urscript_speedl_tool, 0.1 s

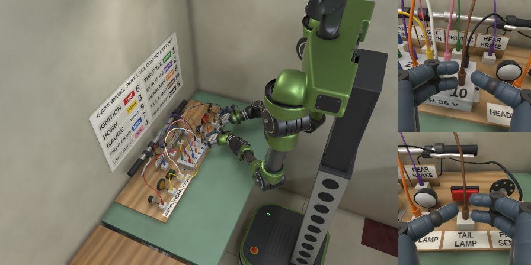R 17 1303 1390, -87 26 43, 42 -8 90, 14, tips 0 -16 130, 12 14 131, -12 14 130. L -60 1311 1231, -93 22 30, 31 3 95, 14, tips 0 16 130, 12 -15 130, -12 -14 131. Base. Camera 1390, -5 72 70, 100 7 0

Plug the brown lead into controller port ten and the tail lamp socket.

speedl(in_tool([0.044, 0.001, -0.057, 0.02, -0.23, -0.02]), a=5) # right
rq_move(229) # right
set_thumb([0.000, 0.000, 0.000]) # right
set_index([0.000, 0.000, 0.000]) # right
set_middle([0.000, 0.000, 0.000]) # right
speedl(in_tool([0.023, 0.007, -0.015, -0.33, -0.08, -0.07]), a=5) # left
rq_move(229) # left
set_thumb([0.000, 0.000, 0.000]) # left
set_index([0.000, 0.000, 0.000]) # left
set_middle([0.000, 0.000, 0.000]) # left
set_base([0.000, 0.000, 0.00])
